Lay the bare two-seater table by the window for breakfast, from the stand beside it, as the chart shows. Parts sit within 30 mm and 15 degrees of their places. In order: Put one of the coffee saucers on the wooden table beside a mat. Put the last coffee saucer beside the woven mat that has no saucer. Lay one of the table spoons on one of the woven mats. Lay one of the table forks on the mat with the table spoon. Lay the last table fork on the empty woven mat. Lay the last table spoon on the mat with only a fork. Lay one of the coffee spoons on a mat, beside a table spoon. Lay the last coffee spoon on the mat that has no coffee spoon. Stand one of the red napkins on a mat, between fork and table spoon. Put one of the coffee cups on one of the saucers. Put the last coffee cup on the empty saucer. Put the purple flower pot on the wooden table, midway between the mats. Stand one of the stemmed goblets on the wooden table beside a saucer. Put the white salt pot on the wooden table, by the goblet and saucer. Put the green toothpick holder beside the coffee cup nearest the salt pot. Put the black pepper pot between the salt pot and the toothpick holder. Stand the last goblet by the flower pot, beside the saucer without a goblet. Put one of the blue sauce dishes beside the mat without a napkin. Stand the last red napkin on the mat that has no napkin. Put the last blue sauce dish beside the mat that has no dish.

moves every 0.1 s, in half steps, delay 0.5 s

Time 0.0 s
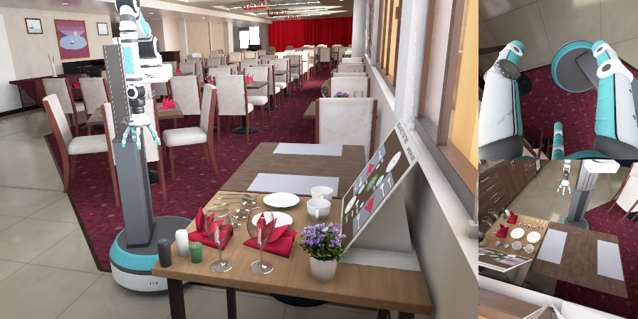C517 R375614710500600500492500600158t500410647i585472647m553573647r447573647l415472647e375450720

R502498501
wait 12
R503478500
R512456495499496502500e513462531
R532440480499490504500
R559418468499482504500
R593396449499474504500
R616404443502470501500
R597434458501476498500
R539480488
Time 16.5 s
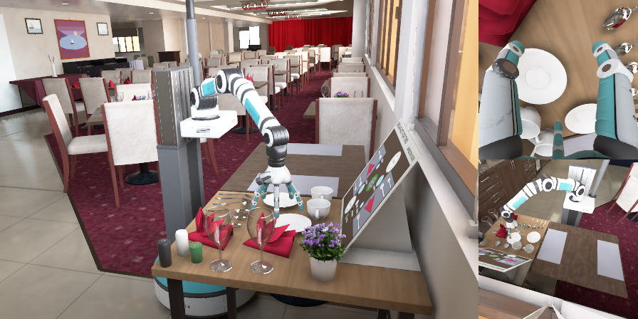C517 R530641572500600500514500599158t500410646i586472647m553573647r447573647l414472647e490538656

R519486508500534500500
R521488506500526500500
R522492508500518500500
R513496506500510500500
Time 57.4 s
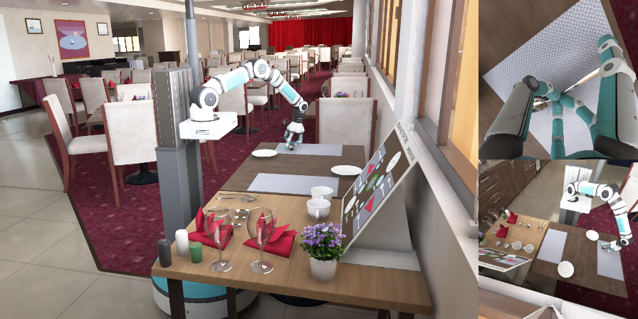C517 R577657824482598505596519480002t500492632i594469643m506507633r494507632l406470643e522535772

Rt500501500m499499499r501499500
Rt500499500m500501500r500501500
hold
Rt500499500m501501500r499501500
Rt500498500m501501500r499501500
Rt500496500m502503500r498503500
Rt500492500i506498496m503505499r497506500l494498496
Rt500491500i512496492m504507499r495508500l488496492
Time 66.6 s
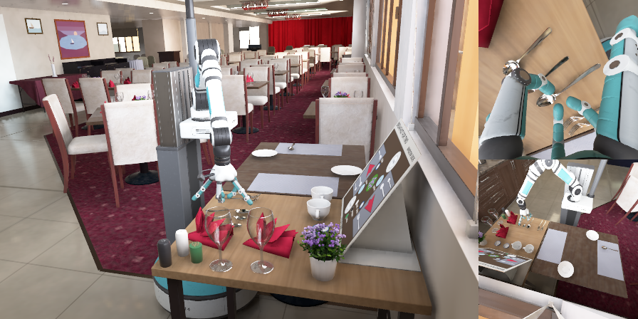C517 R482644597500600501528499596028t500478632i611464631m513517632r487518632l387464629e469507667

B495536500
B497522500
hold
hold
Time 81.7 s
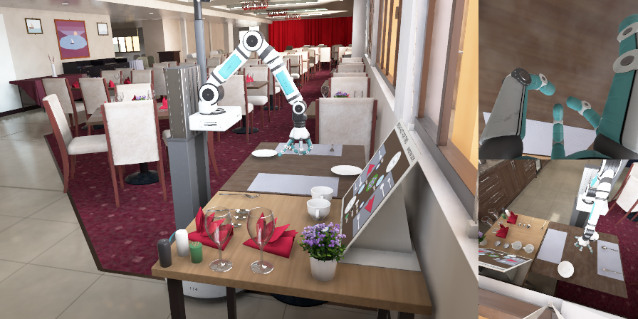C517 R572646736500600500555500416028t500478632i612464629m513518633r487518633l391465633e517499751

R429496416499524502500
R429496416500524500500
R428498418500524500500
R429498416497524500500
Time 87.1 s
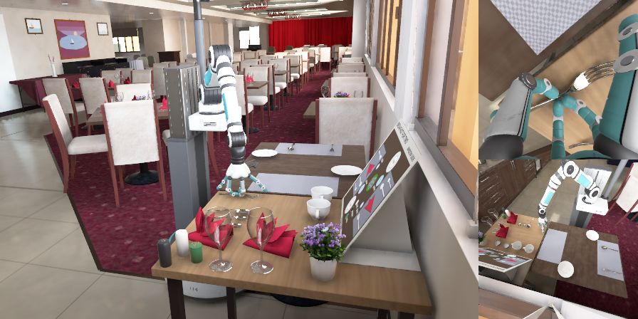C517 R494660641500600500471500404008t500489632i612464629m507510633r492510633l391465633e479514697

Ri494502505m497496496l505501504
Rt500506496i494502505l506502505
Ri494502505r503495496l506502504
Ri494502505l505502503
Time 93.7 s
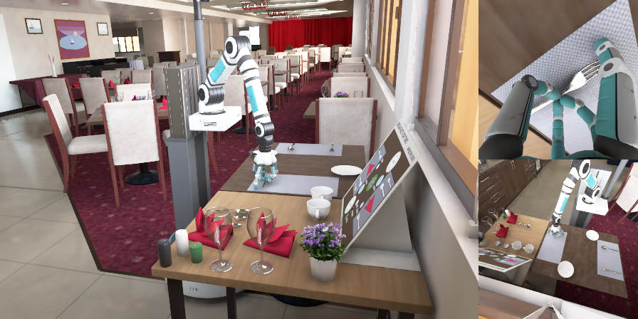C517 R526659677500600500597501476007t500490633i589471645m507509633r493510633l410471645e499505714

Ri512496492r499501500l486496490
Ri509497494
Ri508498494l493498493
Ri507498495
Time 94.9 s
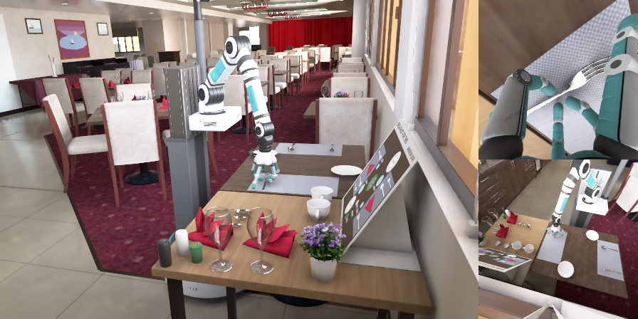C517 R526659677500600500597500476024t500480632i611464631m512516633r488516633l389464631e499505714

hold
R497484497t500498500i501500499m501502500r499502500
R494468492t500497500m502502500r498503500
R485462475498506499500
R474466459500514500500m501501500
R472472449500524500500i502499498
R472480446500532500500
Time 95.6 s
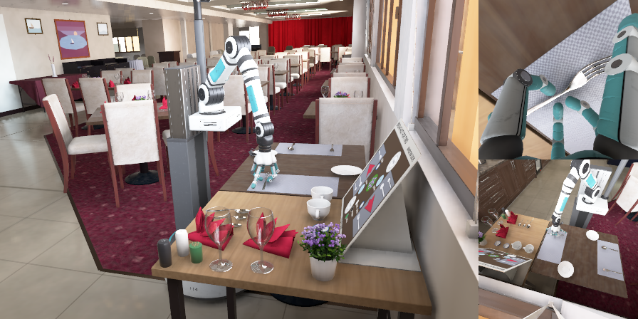C517 R526658677500600500597500476025t500479633i613463629m512517633r488516633l388464630e498505715

R472486446500536500500
R472488446499538502500i501500499
R471488448499538502500
R471488448500536500500
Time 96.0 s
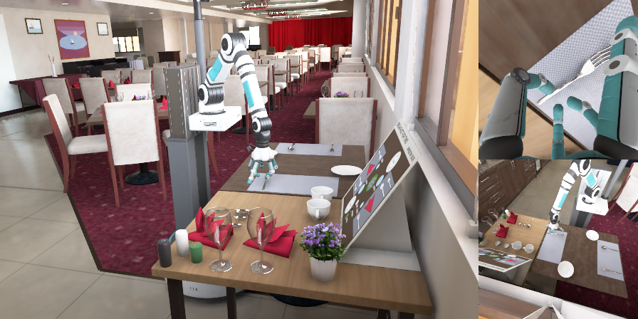C517 R521651669500600500594500466030t500477632i611464631m514518633r486519633l388464630e493502715

R471490448500536500500
R472492446499536502500
R472492446497536500500i502499498
R472492446498536499500
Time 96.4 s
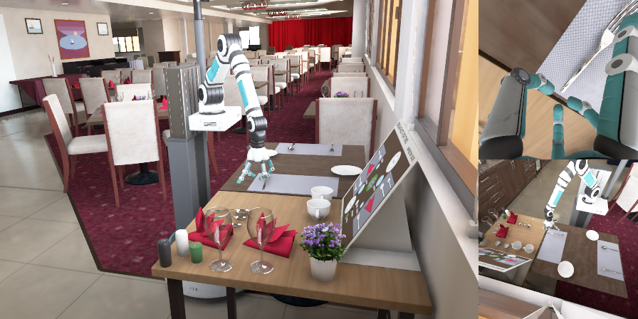C517 R515648657500600500581500441030t500477632i612464630m514518633r486519633l388464630e489503711

R471494448500538500500
R471494448500538500500i500500499
R472494446499536502500
R472494446499536502500
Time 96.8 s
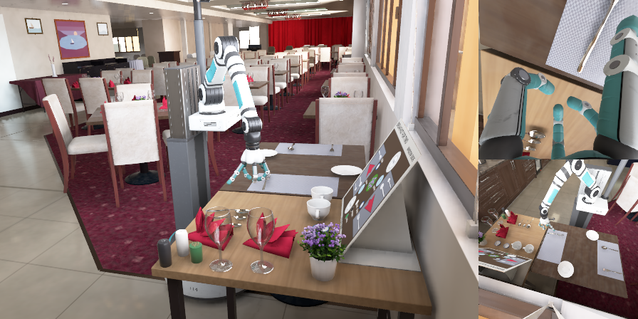C517 R509647645500600500562500422030t500477632i612464631m514518633r486519633l388464630e485506706

R472494449498536499500i504499497
R471494448498536499500i504499496
R471494448500536500500
R471494448499536502500i501500499
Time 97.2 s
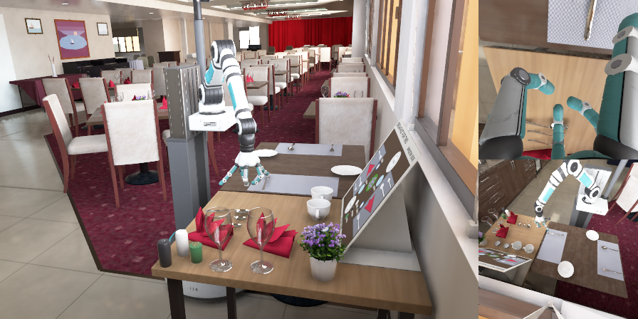C517 R503646633500600500537500407030t500477632i611464631m514518633r486519633l388464630e482510701

R472494446497536500500
R472494446498538499500
R470494445500536500500
R469494443499532502500
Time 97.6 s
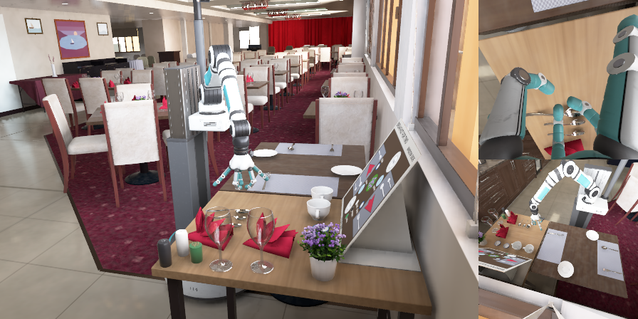C517 R497645621500600501511501401030t500477632i612464629m514518633r486519633l388464630e478516696

R472494449499522502500
R477496458498510499500
R485496477498504499500
hold
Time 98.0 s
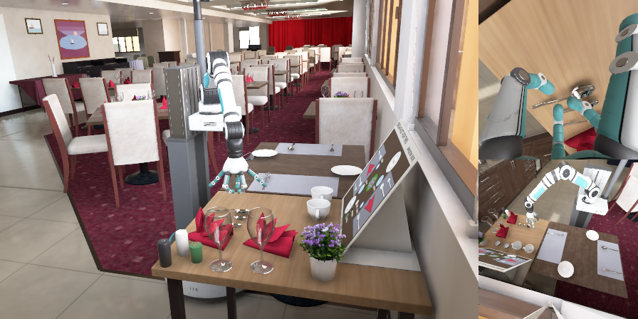C517 R492644610500600500486500401030t500477632i613464629m514518633r486519633l388464630e476521692

hold
hold
hold
R500520500500498500500
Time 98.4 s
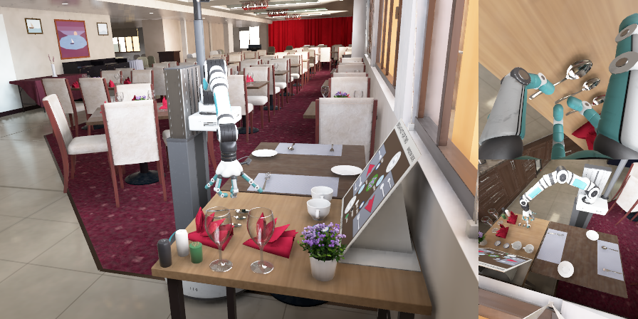C517 R486644600500600500472500404030t500477632i613464629m514518633r486519633l388464630e473530687

R500542500
R499556502
R499556502
R499548502
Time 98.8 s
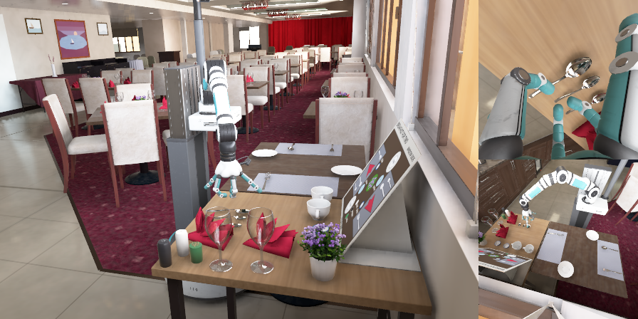C517 R486643600500600500472500404030t500477632i613464629m514518633r486519633l388464630e473530687

R499534502
R500516503
hold
R499496502
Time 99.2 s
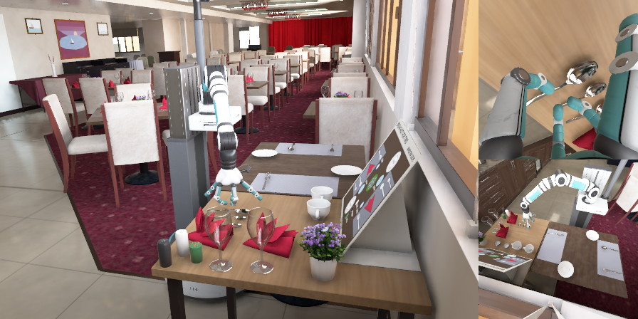C517 R486655599500600500473500404030t500477632i613464629m514518633r486519633l388464630e473537684

hold
hold
hold
Rt500503500m498497500r502497500l499499499
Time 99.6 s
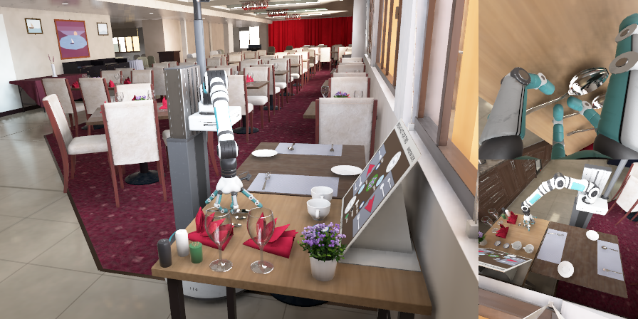C517 R486660599500600500473500404030t500477632i613464629m514518633r486519633l388464630e473541683

Rt500505500m497496500r503496500
Rm497496500r503496500
Rt500505500m497496500r503496500l499500499
Rt500504500m497496500r503496500
Rt500504500m497496500r503496500
Rt500505500m497496500r503496500
Rt500505500m497496500r503496500
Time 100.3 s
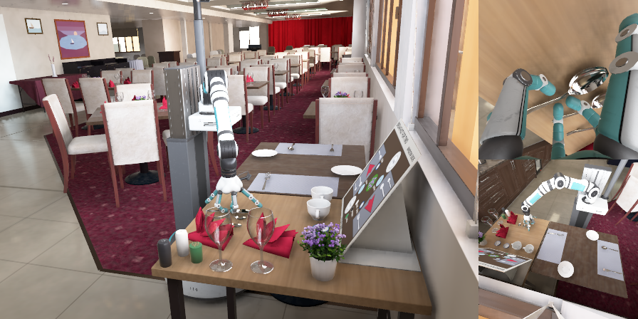C517 R486659599500600500473500404022t500481632i613464629m511515633r489516633l388463630e473541684

Rt500505500m497496500r503496500
Rt500505500m497496499r503495499
Rt500505500m496495500r504495500
R500498503500498500500t500501499m498499498r501499498
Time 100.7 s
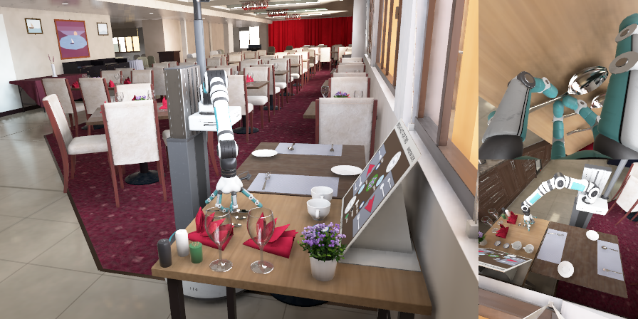C517 R486659599500600500473500404012t500486632i613464629m508511633r492511633l389464631e473541684

Rt500502497i498500502m497498497r502498497l500500499
Rt500503496i494502505m497497495r503497495l503501503
R499500502t500504497l505502505
Ri494502505m497497497l505502504
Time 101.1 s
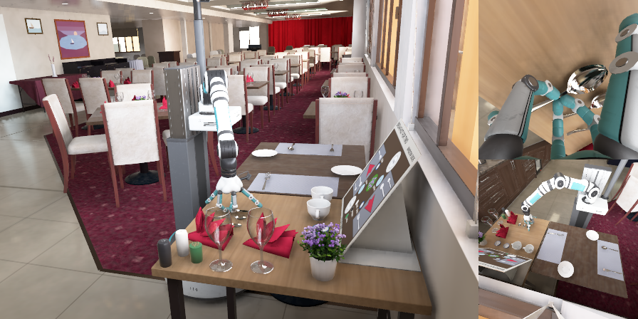C517 R486659599500600500473500404004t500491634i613464629m507508634r493508634l389464631e473540684

Ri494502505l505501504
Ri494502505
Ri494502504
R499488502i494502504
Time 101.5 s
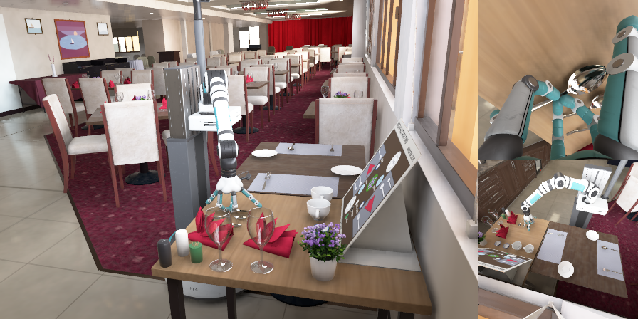C517 R486659599500600500474500404004t500491632i609465632m506507633r493508633l392465633e473541684

R499472502
R499456502i495501503l500501500
R500450503
R500458503
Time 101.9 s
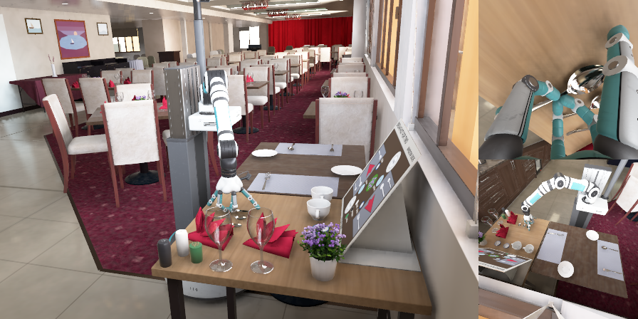C517 R486659599500600500474500404004t500491632i603467638m506507633r493508633l398466638e473541683

Ri498501501l502500501
R499494502i498501501l503501502
R499498502l503501502
Rl503501502
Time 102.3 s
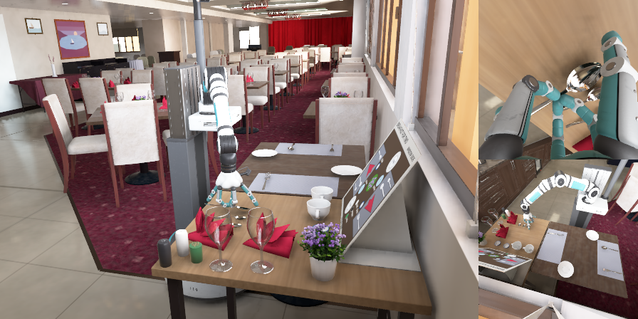C517 R486653599500600500474500404003t500491633i597469641m506507633r493508633l398467638e473537685

hold
hold
R517498514500498500500
R535496526500494500500l501500500
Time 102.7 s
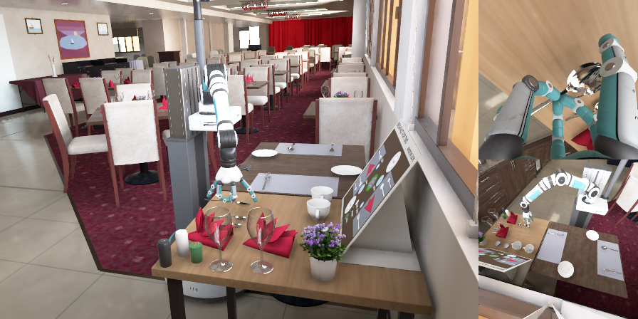C517 R486649599500600500474500404003t500491633i594470643m506507633r493508633l401468640e473534686

R556496538502484501500
R570496547503476503500l501500501
R576496552505468504500l503501502
R575494551506464502500l503501501
R574496552506464502500l500500499
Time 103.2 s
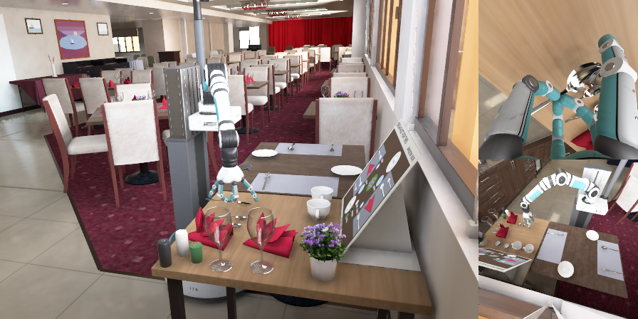C517 R488650601500600501475500403003t500491633i594470643m506507633r493508633l402468641e474533686

R575496554506464502500l500500499
R576496552506464502500l501500500
R576496552507464504500
R575496551507462504500
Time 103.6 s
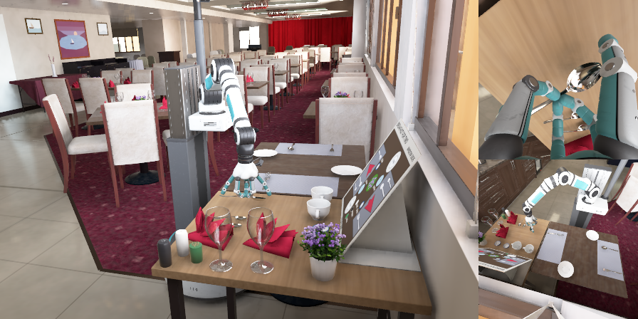C517 R504649611497600503494502400003t500491633i594470643m506507633r493508633l404469642e481529690

R575496551506462502500
R575496551506464502500
R576496552506464502500
R576498552507464504500
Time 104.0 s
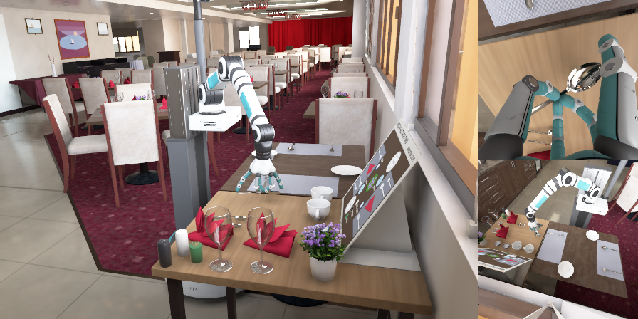C517 R520649622494600506522507403003t500491633i594470643m506507633r493508633l406469642e490526694

R575498554507464504500
R574498552506464502500
R575498551506464502500
R576500552507464504500
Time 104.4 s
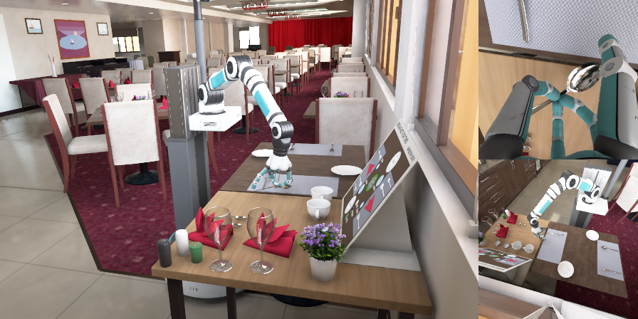C517 R537648632489599508548512413003t500491633i594470643m506507633r493508633l406469642e500527698

R576500552506464505500
R575502551505464504500
R574506552506466502500
R572510551506472502500
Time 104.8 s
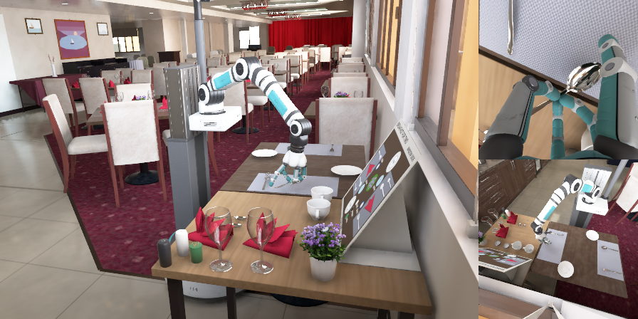C517 R553648644484598509569518430003t500491633i594470643m506507633r493508633l406469642e510529703

R569514548503478503500
R555524537502488501500
R537530525500496500500
R515532513
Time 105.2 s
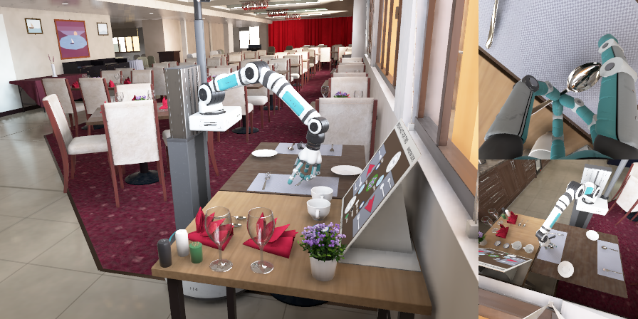C517 R572650656478597508586524455003t500491633i594470643m506507633r493508633l406469642e522536711

R505526507
R499514502
hold
R497500500
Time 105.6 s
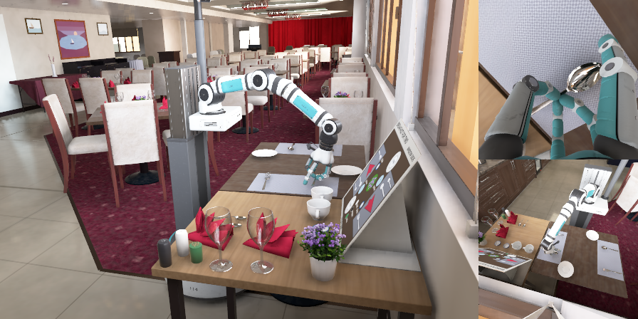C517 R584655664475597507590526465003t500491633i594470643m506507633r493508633l406469642e529546715

hold
Rt500502498m498499499r502497498
Rt500501500m499499500r501499500
Rt500499500m500501500r500501500
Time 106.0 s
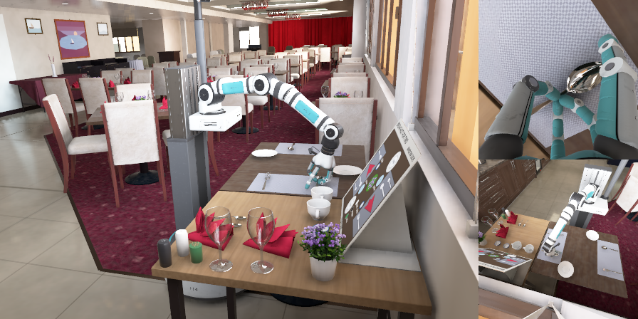C517 R585659665475597507590526465003t500491632i594470643m506506632r494508633l406469642e529549715

Rr499501500
Rt500499500m501501500
Rt500498500m501501500r499502500
Rt500496500m502503500r498503500
Rt500492500i506498496m503506500r497505500l494498497
Rt500491500i512496492m504508500r496506499l487496492
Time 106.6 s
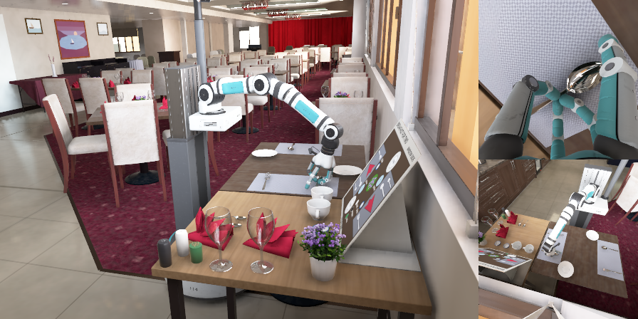C517 R585659664475597507590526464004t500491632i594470643m507507632r493508633l406469642e529549715

Ri514495490l486495490
Ri512496491r498503500l489497492
Ri508497493l492498494
Ri505498496l495499496
